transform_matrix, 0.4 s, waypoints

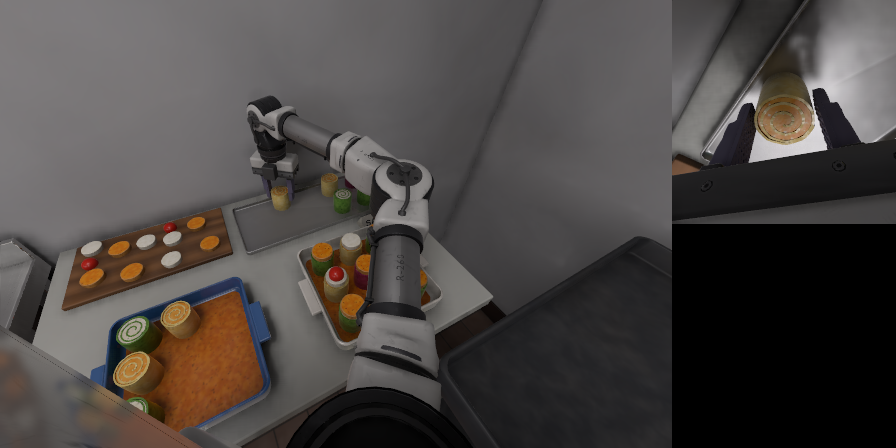R 730 394 43, -1 0 -100, 17 -99 0, 54. Base. Head 22 45. Camera 245 30 510, 66 26 -71, 37 -93 0
matrix: 0.986 0.166 -0.007 0.730 0.166 -0.986 -0.002 0.394 -0.008 0.001 -1.000 0.043; gripper: 0.054
base: 0.000 0.000 0.000
head: 0.384 0.786

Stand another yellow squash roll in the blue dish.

matrix: 0.986 0.166 -0.011 0.730 0.166 -0.986 0.000 0.394 -0.011 -0.002 -1.000 0.043; gripper: 0.045
